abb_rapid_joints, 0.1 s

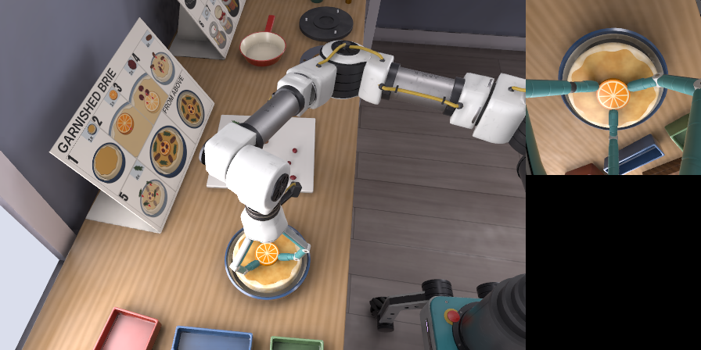R joints 104 26 -79 87 -92 100 132, 604 -20 32, 0 0 -100, -33 94 0, 47, tips 0 -30 176, 25 15 176, -26 15 176. Torso joints 160. Camera 548 341 841, 8 -58 -81, -100 -8 -5
MoveAbsJ [104.3,25.9,-79.4,87.1,-91.8,100.0,131.9], vmax, fine, tool0;
g_MoveTo 46.9;
Set_thumb [0.0,-30.3,175.9];
Set_index [25.5,15.1,176.3];
Set_middle [-25.5,15.0,176.3];
Set_torso [160.2];

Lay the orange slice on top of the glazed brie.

MoveAbsJ [104.6,25.9,-79.3,87.1,-91.6,100.2,131.8], vmax, fine, tool0;
g_MoveTo 46.6;
Set_thumb [0.0,-31.3,176.9];
Set_index [25.5,15.1,177.3];
Set_middle [-25.5,15.0,177.3];
